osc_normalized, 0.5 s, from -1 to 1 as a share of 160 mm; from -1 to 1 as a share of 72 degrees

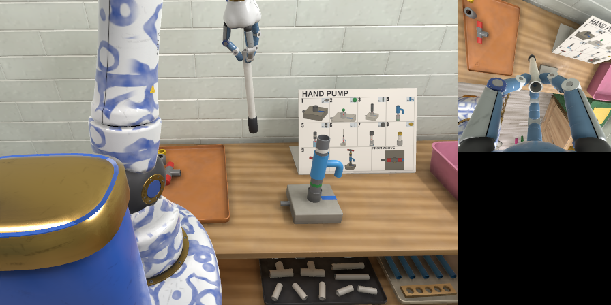R 486 -219 1208, 21 -14 -97, -29 -95 7, 13, tips 0 -15 146, 14 9 147, -11 6 145. Base. Camera -340 -145 1442, 84 -3 -54, -4 -100 -1

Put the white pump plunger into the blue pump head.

[-0.524, -0.539, 0.311, -0.040, -0.125, -0.279, 0.65, 0.000, 0.000, 0.000, 0.007, -0.006, 0.003, 0.002, 0.006, 0.001, 0.000, 0.000, 0.000]
